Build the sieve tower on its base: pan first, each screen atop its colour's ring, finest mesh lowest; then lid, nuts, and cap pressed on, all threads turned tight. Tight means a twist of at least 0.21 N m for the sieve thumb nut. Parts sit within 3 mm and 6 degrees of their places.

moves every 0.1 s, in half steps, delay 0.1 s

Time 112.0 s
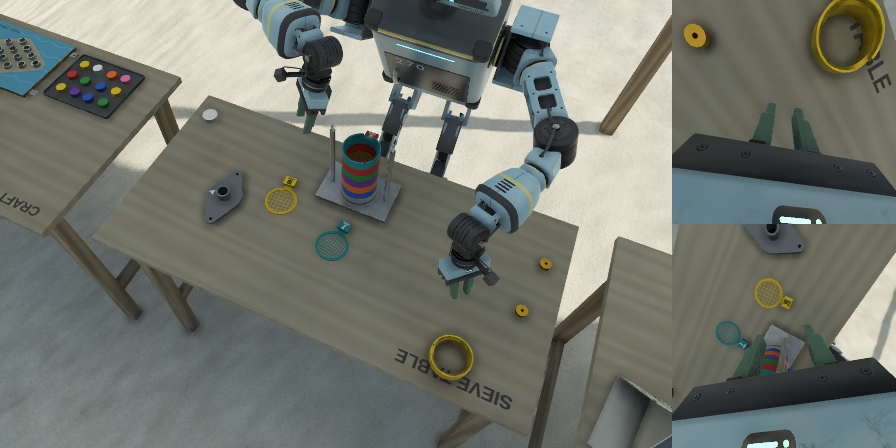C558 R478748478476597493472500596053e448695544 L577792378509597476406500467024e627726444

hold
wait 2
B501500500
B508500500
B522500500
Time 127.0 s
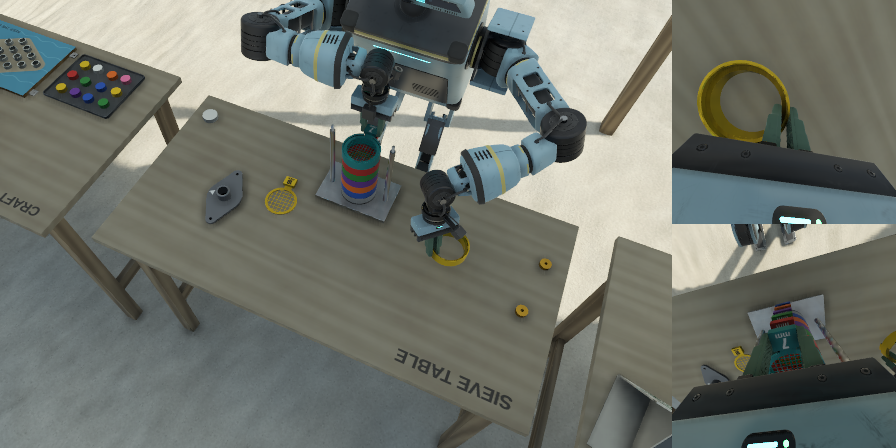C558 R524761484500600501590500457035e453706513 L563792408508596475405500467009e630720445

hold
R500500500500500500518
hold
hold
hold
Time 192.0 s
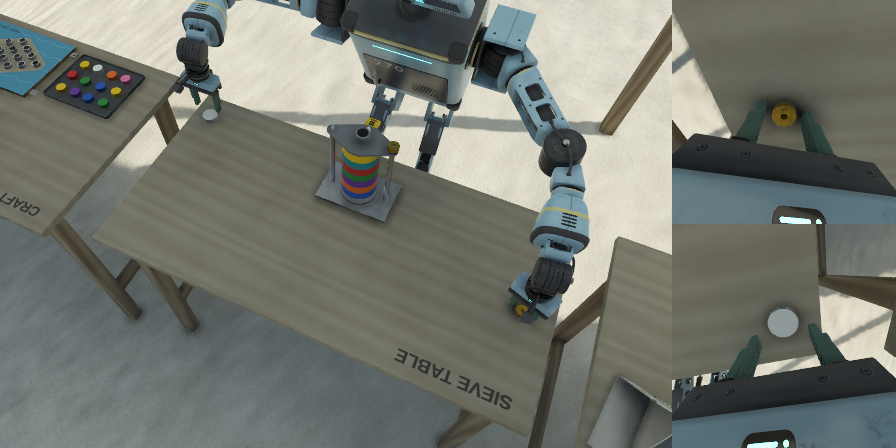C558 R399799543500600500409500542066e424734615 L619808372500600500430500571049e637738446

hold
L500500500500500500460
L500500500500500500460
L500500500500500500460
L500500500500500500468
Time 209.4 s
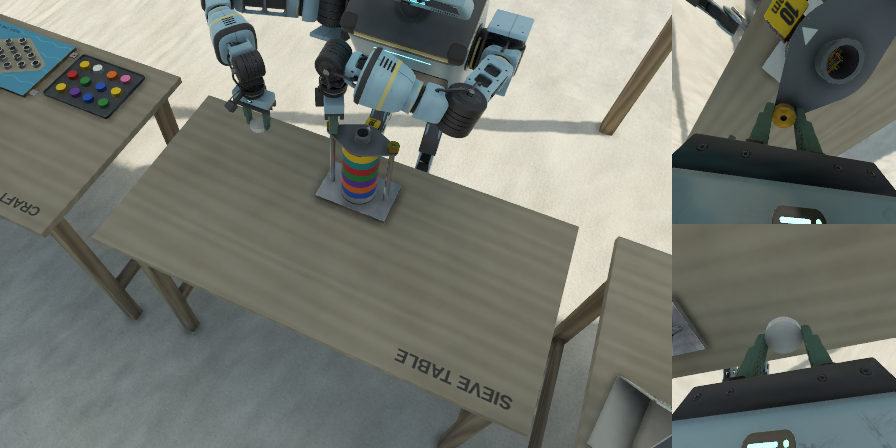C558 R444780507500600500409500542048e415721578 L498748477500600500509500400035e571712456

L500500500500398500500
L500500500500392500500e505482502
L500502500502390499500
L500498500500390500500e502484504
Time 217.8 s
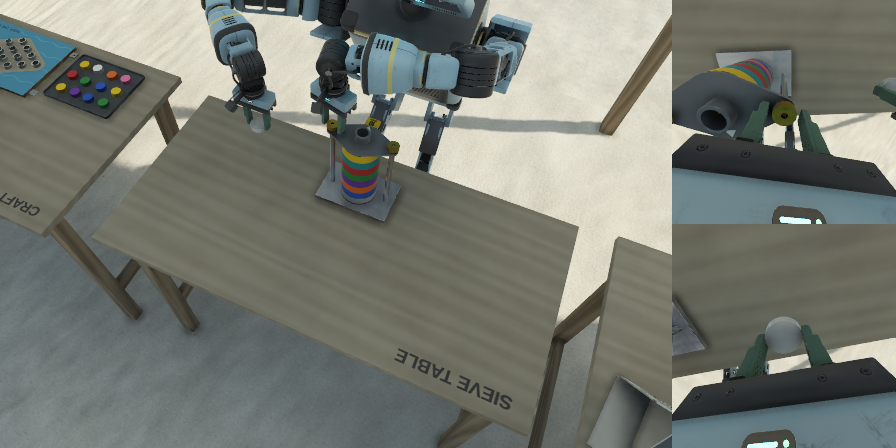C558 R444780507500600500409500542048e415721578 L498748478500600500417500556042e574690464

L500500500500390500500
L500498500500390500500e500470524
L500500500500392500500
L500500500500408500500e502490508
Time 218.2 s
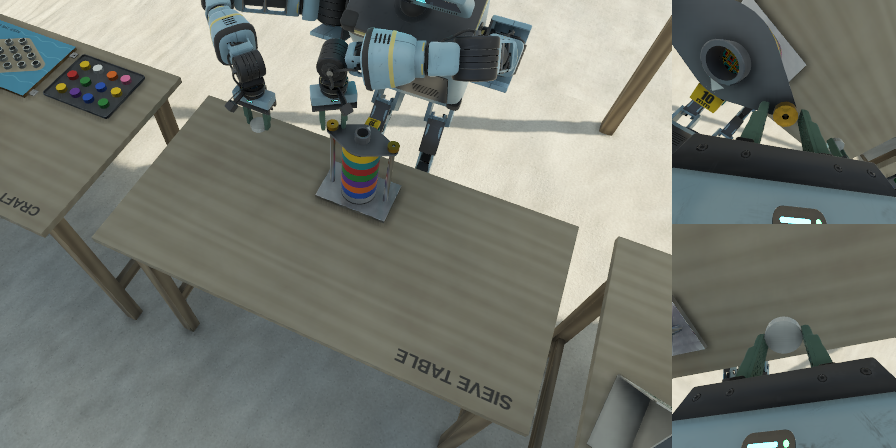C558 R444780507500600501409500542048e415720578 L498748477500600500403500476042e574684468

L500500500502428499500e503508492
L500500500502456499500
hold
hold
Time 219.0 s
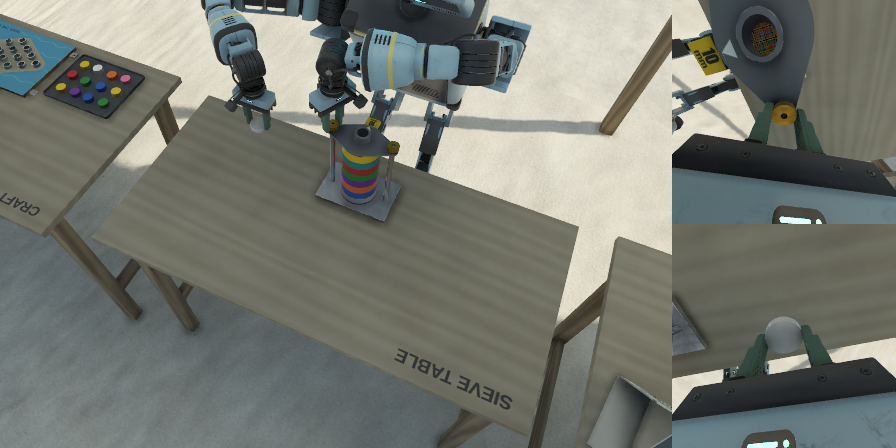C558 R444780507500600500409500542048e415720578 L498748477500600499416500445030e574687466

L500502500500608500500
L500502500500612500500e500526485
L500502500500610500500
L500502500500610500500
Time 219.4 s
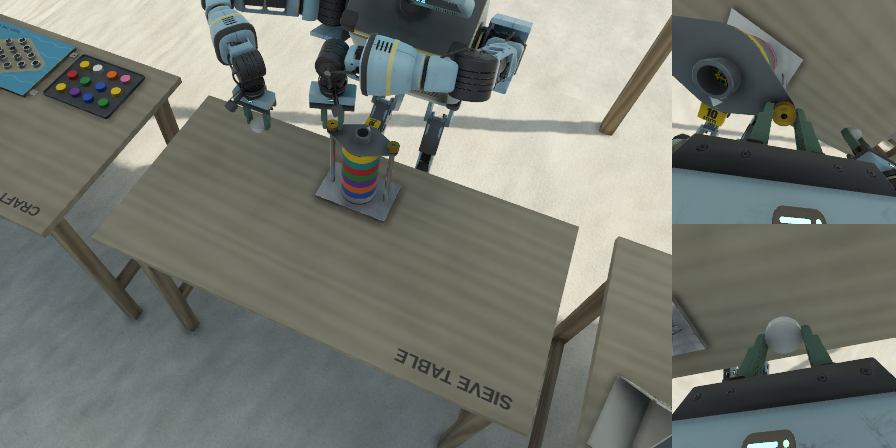C558 R444780507500600500409500542048e415720578 L498748477500600500402500521029e574693462

L500502500500610500500e498522490
L500502500500610500500
L500502500500608500500e500520491
L498502501500606500500e498510496
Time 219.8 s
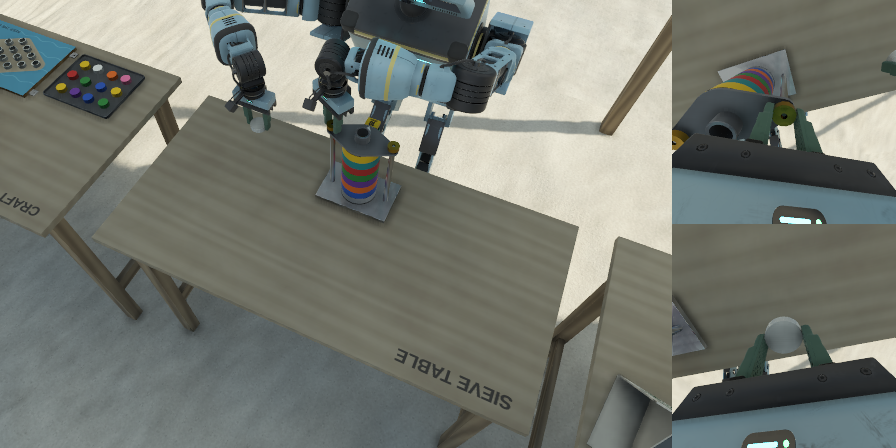C558 R444780507500600500409500542048e415721578 L498748477500600500450500586029e573698460

L498502501501606502500
L499502503501610502500e499516494
L499502503501610502500
L499502503501610502500
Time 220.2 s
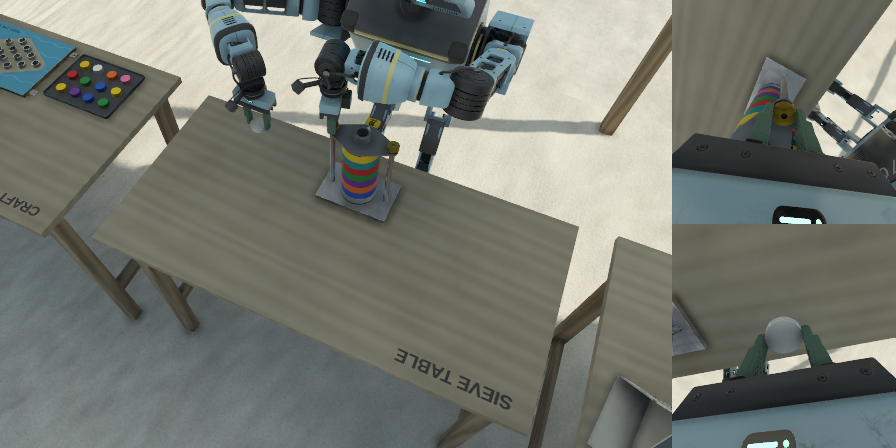C558 R444780507500600500409500542048e415720578 L498748477500600500528500596029e573701459

L499502503501610502500e499518494
L499502503501610502500
L500504504501610502500
L500504504501610502500e497520495
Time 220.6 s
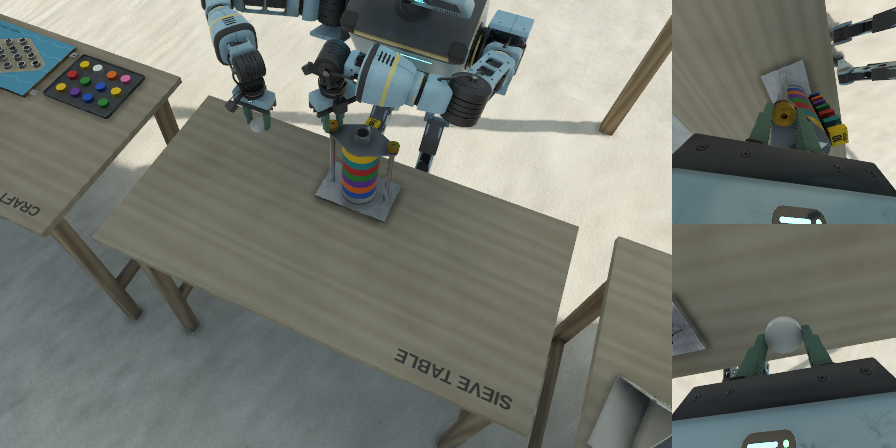C558 R444780507500600500409500542048e415720578 L498748477500600500590500544029e572706457

L500504504501612502500
L500504504501610502500e497514497
L502504504501610502500
L502504504501610502500
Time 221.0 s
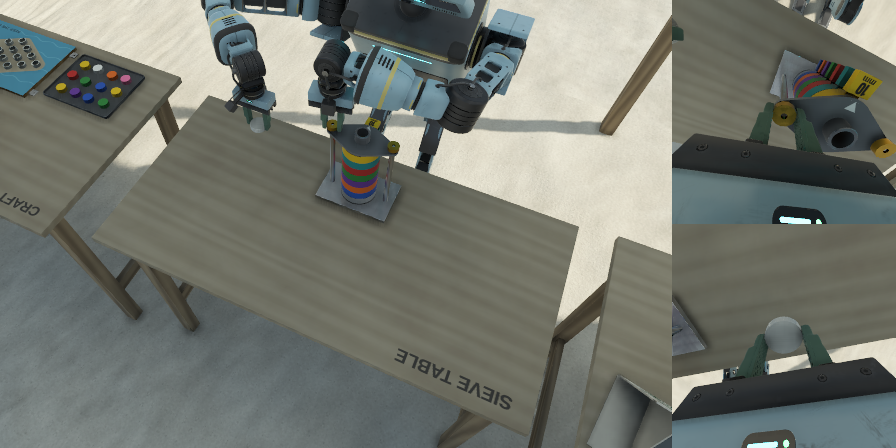C558 R444780507500600500409500542048e415721578 L498748477500600500593500463029e571709457

L502504504501612502500e500516496
L502504504501608502500
L502504504500594500500
L503504503500576500500
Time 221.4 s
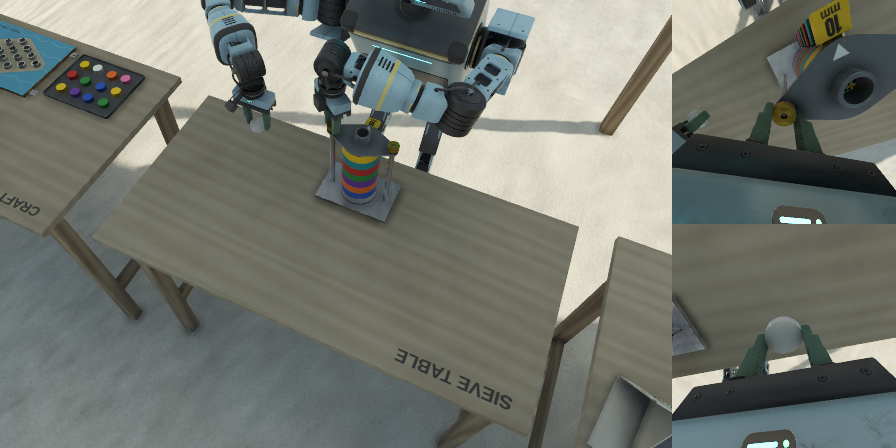C558 R444780507500600500409500542048e415720578 L498748477500600500536500407029e570712456

L503504503500542500500
L503504503500516500500e500496500
hold
hold
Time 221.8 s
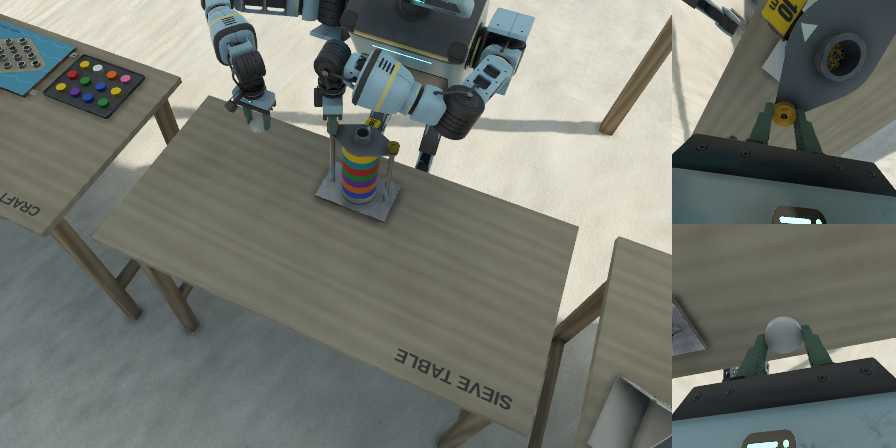C558 R444780507500600500409500542048e415721578 L498748477500600500501500400029e570713456

L503504503500470500513
L503504503500440500500
L501500502500416500500e504492500
L500498500502400499500
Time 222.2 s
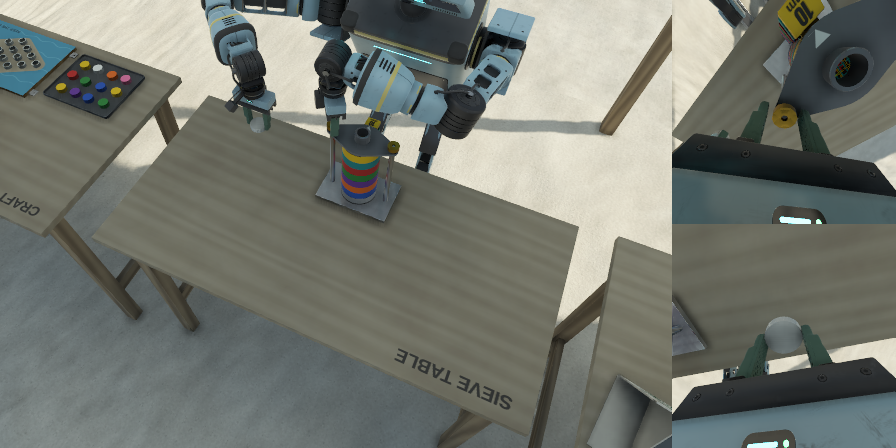C558 R444780507500600500409500542048e415721578 L498748477500600500522500402042e570713456

L500500500502392499500e507482501
L500500500500390500500
L500500500500390500500
L500500500500390500500
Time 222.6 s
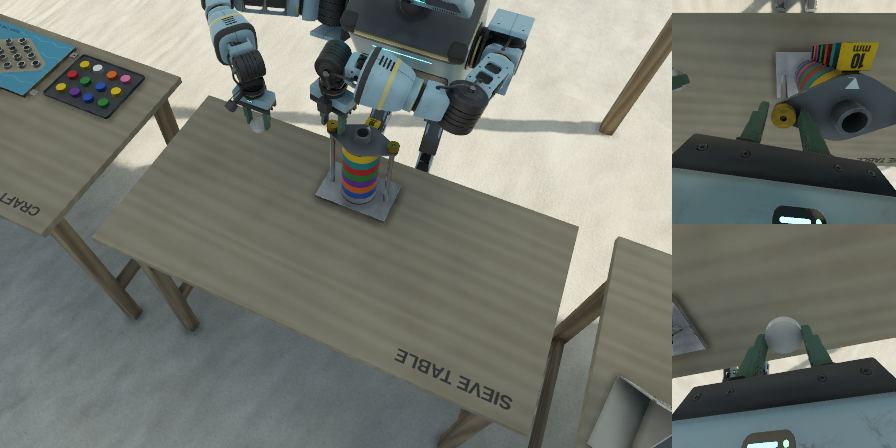C558 R444780507500600500409500542048e415720578 L498748477500600500585500447042e571710456

L500500500499390498500e504480505
L500500500502390499500
L500498500502390499500
L500500500500390500500e504482505
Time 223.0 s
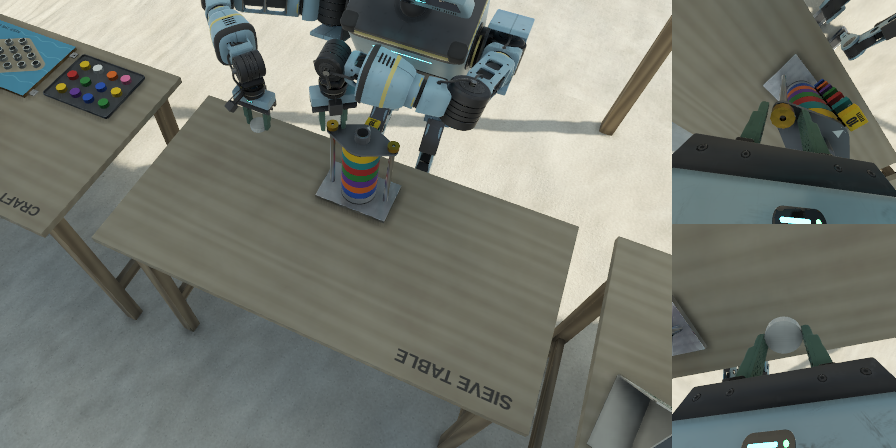C558 R444780507500600500409500542048e415720578 L498748478500600500596500527042e572707457

L498500501500390500500
L500500500500390500500e505476506
L500498500500392500500
L502500499502390499500
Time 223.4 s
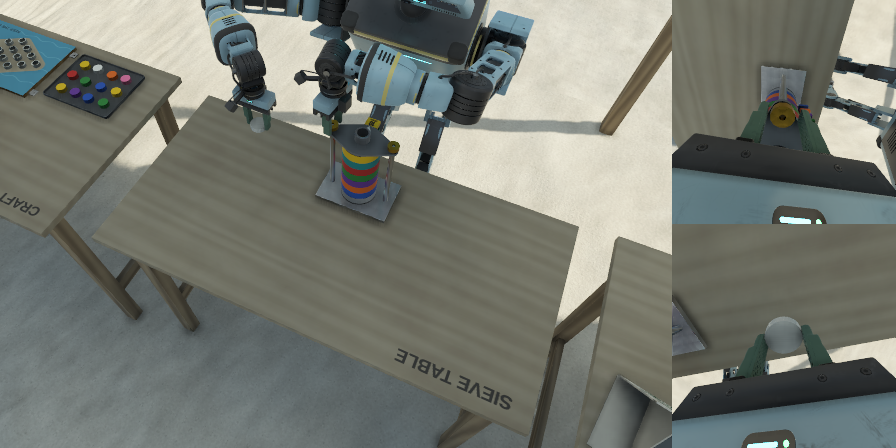C558 R444780507500600500409500542048e415721578 L498748478500600500544501590042e573703458

L500500500502390499500e503480507
L500500500500390500500
L500500500500390500500e504476509
L500500500502390499500
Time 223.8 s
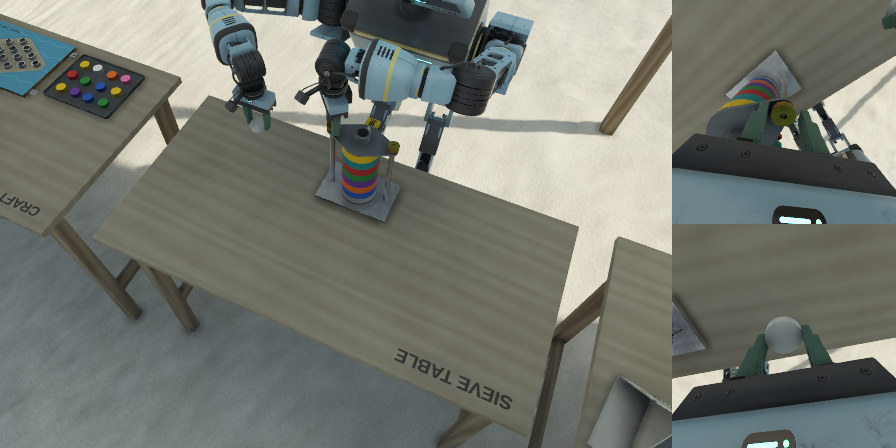C558 R444780507500600500409500542048e415720578 L498748478500600500464500593042e573698460

L500498500500392500500e503476512
L500500500500390500500
L500500500500390500500e503472516
L500500500502390499500
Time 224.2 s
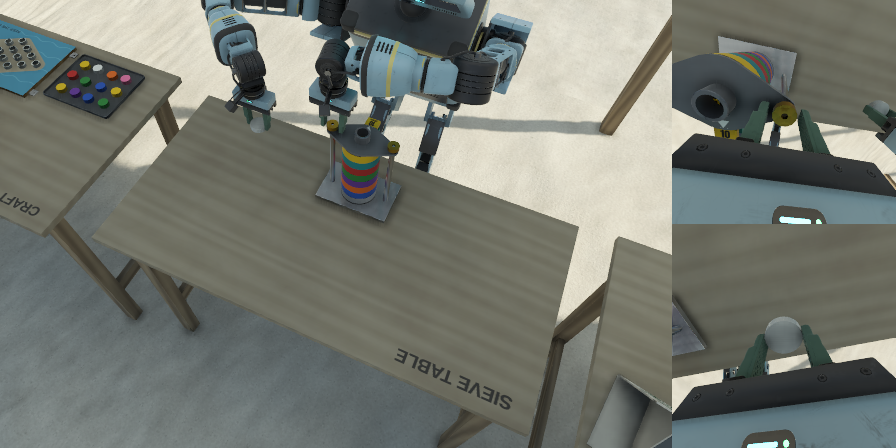C558 R444780507500600500409500542048e415720578 L498748477500600499407500536042e574693462

L500498500502390499500e504470518
L500498500500394500500
L500500500500410500500
L500500500500428500500
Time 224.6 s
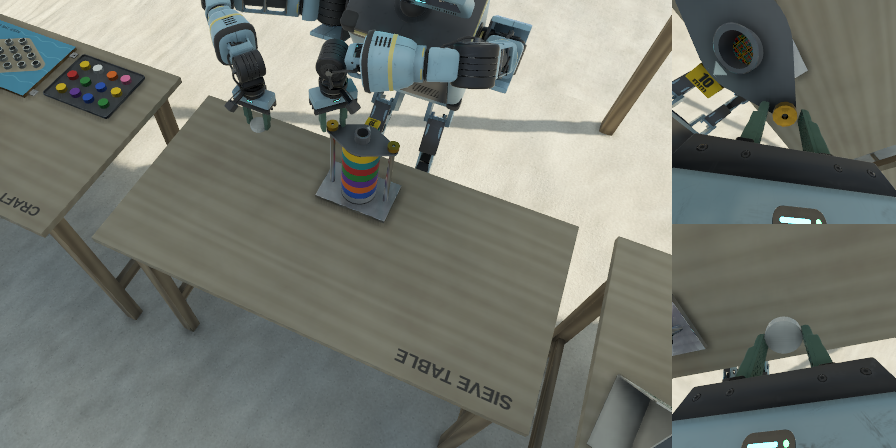C558 R444780507500600500409500542048e415720578 L498748477500600500410500456042e574687466

L500500500500460500500e501486511
hold
hold
hold
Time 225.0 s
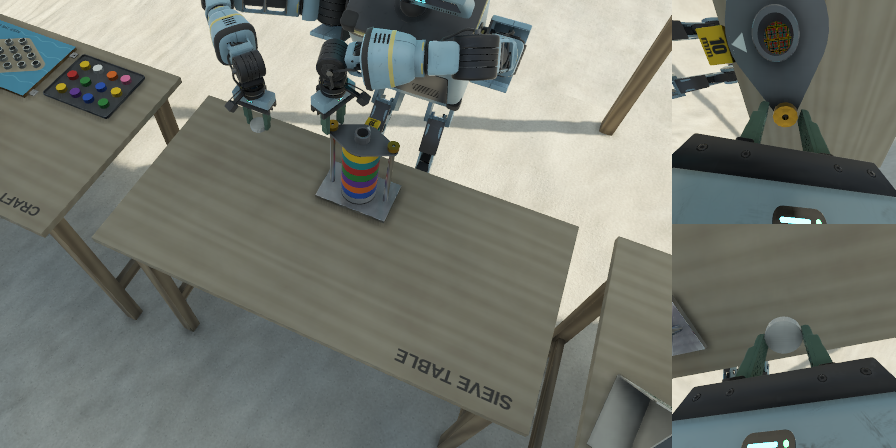C558 R444780507500600500409500542048e415720578 L498748478500600500430500428042e574684468

L499500498500526500460
L497500499500554500460
L497500499500580500466e500522485
L500500500498596501500
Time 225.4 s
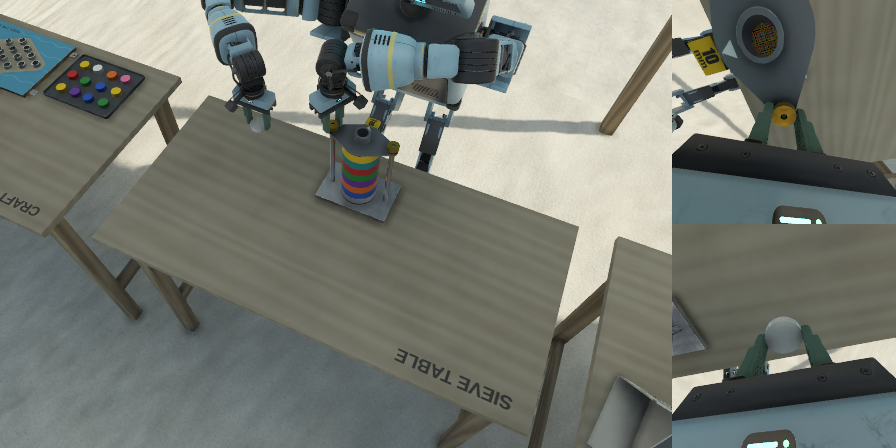C558 R444780507500600500409500542048e415720578 L498748477500600500417500444029e574686467

L500500500498602501500e501526482
L500502500501604502500
L500502500501604502500e500524485
L500502500500602500500
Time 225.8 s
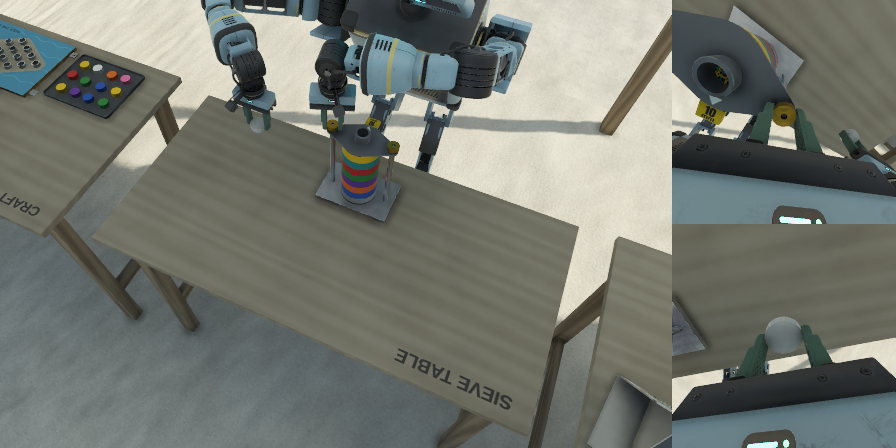C558 R444780507500600500409500542048e415720578 L498748477500600500401500516029e574692463

L500502500500604500500
L500502500500604500500e498522490
L498502501501604502500
L498502501501604502500e498518492
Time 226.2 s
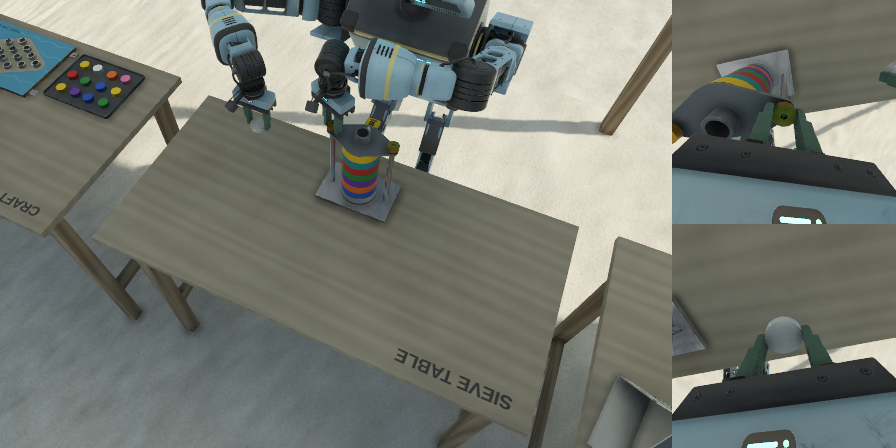C558 R444780507500600500409500542048e415720578 L498748477500600500441500581029e573697460

L498502501501604502500
L499502503501604502500
L499502503501604502500e498522492
L499502503501606502500
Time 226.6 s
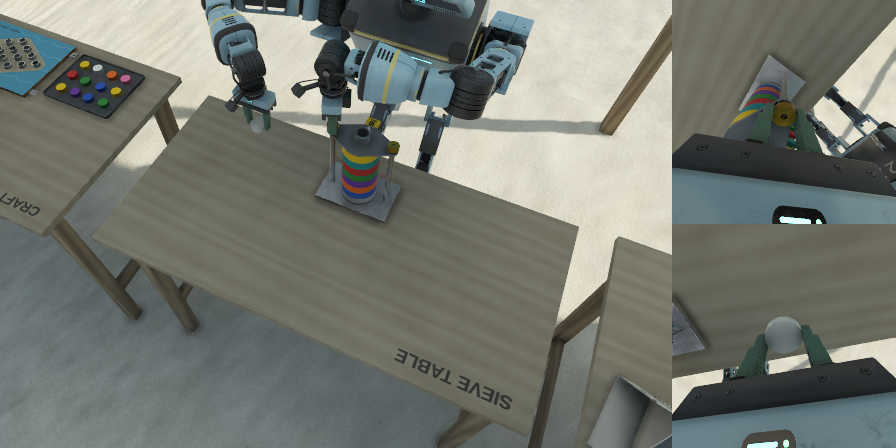C558 R444780507500600500409500542048e415720578 L498748477500600500515500599029e572701459

L499502503501606502500
L499502503501606502500e496516495
L499502503500604500500
L499502503500602500500
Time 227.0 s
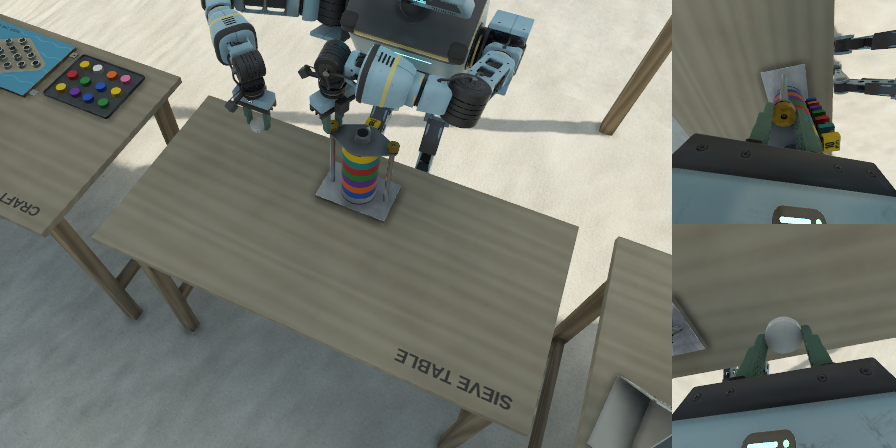C558 R444780507500600500409500542048e415720578 L498748477500600500582500558029e572705457

L500502504501604502500e500514496
L500502504501602502500
L500502504501588502500
L500502504501568502500
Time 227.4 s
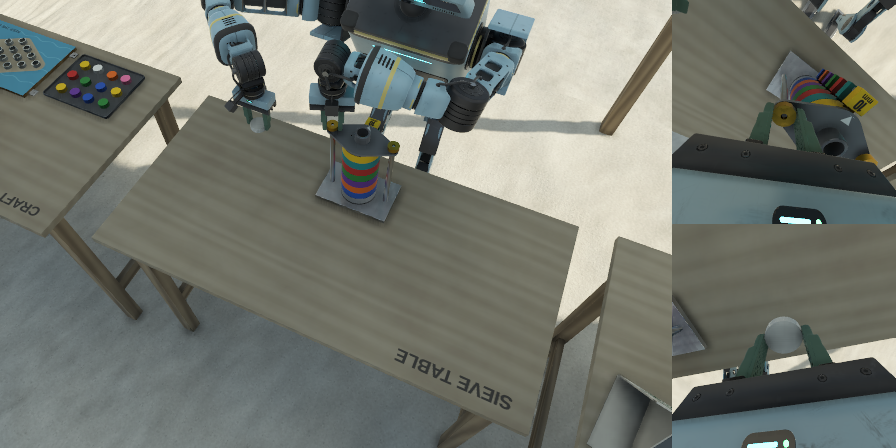C558 R444780507500600500409500542048e415720578 L498748477500600500599500485029e571709457

L502502504501538502500
L502502504501514502500
hold
hold
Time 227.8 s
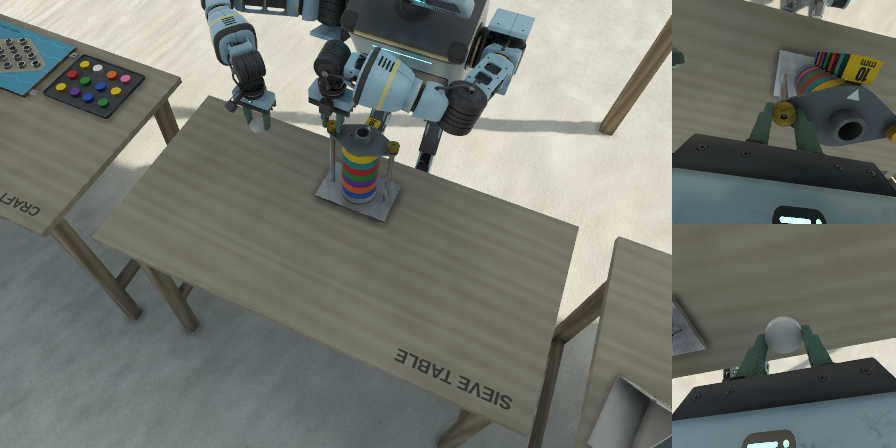C558 R444780507500600500409500542048e415720578 L498748477500600500589500454029e571710456

L500502504500518500500
L500502504500538500500e500502500
L502502504500548500500
L502502504500550500500
